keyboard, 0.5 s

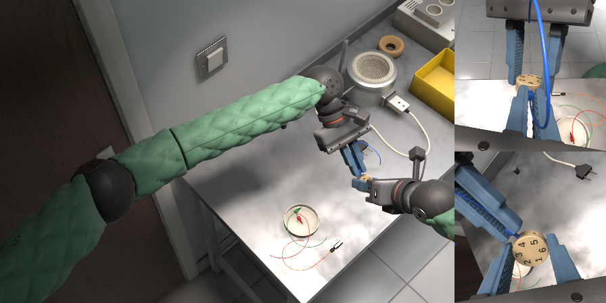R 254 1004 534, -41 70 59, 91 36 21, 39. L 236 981 559, 40 72 -57, -87 10 -48, 7. Camera 1190, -5 85 53, 100 6 0

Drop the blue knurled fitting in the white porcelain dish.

R> x10 L> f1 k23 q42 j33 x7
